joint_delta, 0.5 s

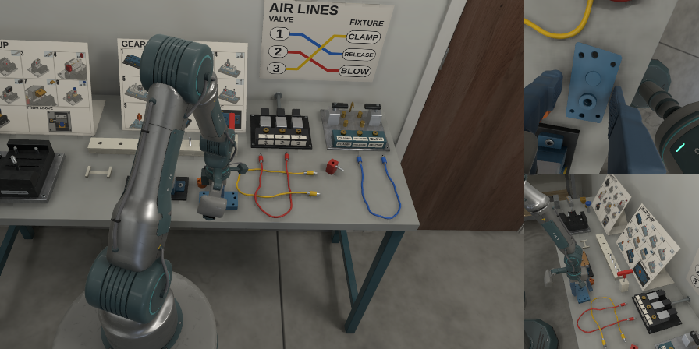R joints 2 35 123 -2 26 -108, 464 -20 873, -6 -2 -100, -95 -31 6, 69. Torso joints 214. Camera -329 -312 1928, 66 14 -73, 27 -96 6

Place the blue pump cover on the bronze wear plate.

R499512497499490501500
